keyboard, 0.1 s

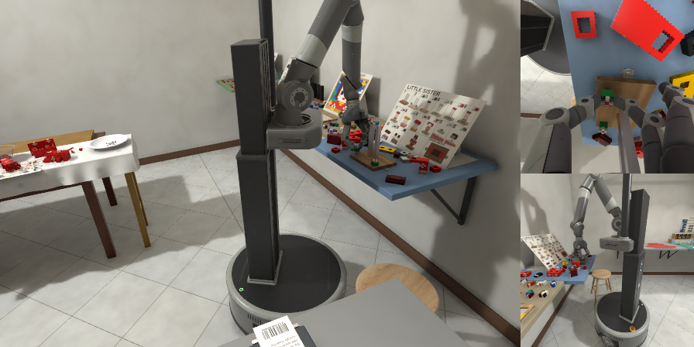R 402 583 1385, 9 97 -22, 92 0 39, 17, tips 0 -22 175, 30 95 176, 0 18 177, -30 94 177. Base. Camera 1427, -3 45 89, 100 7 0

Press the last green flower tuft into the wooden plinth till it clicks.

> f1 x15
